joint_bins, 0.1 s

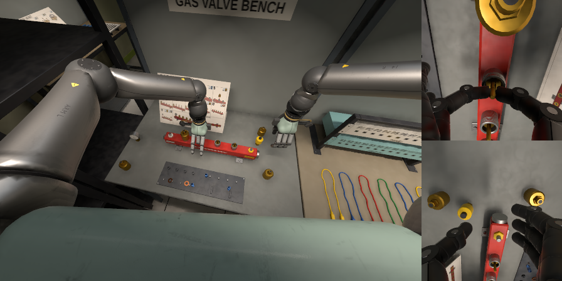R joints 110 45 -130 104 -61 8 -35, 517 -291 178, -1 1 -100, -100 -2 1, 55, tips 0 -37 144, 23 35 146, 0 36 147, -23 36 147. L joints 90 15 -115 83 -65 2 -31, 548 72 102, 0 -1 -100, 99 -17 0, 4, tips 0 13 129, 23 -87 140, 0 -9 131, -23 -88 140. Torso joints 892. Base. Head 2 57. Camera 126 2 745, 54 2 -84, 4 -100 0

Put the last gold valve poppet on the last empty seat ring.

128 128 128 128 128 128 128 112 128 128 128 128 128 128 128 128 128 128 128 128 128 128 128 128 128 128 128 1 128 128 128 128 128 128 128 128 128 128 128 128 128 128 128 128 128 128
